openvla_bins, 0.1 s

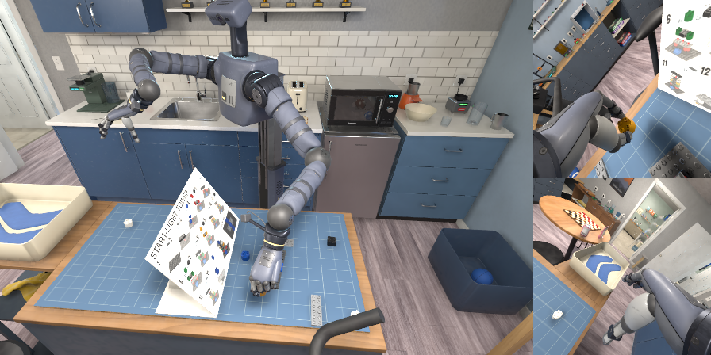R -548 -148 997, -21 81 54, -97 -11 -21, 96, tips 15 -12 123, 21 106 124, 4 106 125, -13 107 122, -28 104 102. L -16 320 776, 1 82 57, 41 -52 75, 14, tips 15 -27 124, 16 -66 125, 6 -45 63, -10 -41 57, -22 -41 51. Base. Camera 819, -1 -82 -57

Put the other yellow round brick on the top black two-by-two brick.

128 128 128 128 128 128 255 128 128 128 128 128 128 128 128 128 128 128 128 128 128 128 130 116 135 128 149 142 0 128 128 128 128 128 128 128 128 128 128 127 127 128 127 128 128 128 128
